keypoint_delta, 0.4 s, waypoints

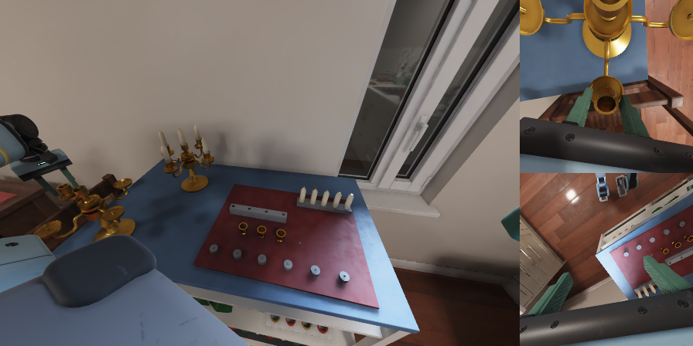R 249 105 50, 0 100 0, -86 0 50, 110. L -660 389 441, 5 100 -2, -55 1 -83, 42. Base. Head 30 36. Camera 585, 0 59 81, 100 0 0

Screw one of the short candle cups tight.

R500500501500500499500500499 L500500498552498495446503510 B500500500
